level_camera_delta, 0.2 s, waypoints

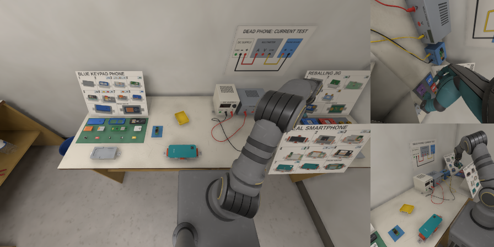R 581 503 401, 54 72 -44, 24 37 90, 19, tips 14 17 91, 14 62 91, 5 36 62. Base. Camera 736, 0 82 57, 100 0 0

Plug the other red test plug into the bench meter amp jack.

R520479480489477492501t499499501i500500500m500500500 B500500500
